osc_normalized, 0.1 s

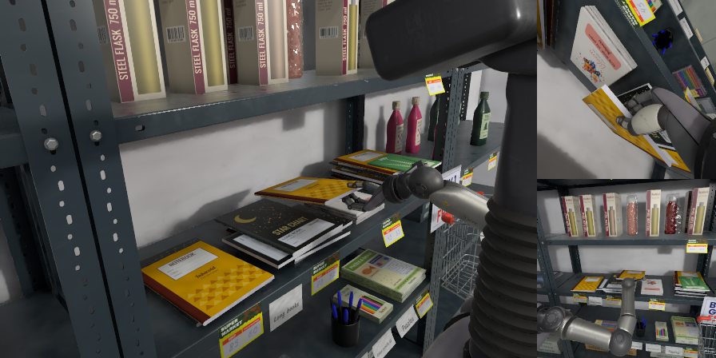R 500 -443 124, 98 0 22, 22 0 -98, 5, tips 14 38 102, 17 55 104, 3 56 105, -10 55 101. Base. Camera 6 323 459, 68 -66 -32, -71 -70 -5

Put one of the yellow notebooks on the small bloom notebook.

[0.005, -0.144, 0.000, 0.000, 0.000, 0.000, 1.00, 0.000, 0.000, 0.000, 0.000, 0.000, 0.000, 0.000, 0.000, 0.000, 0.000, 0.000, 0.000, 0.000, 0.000, 0.000]
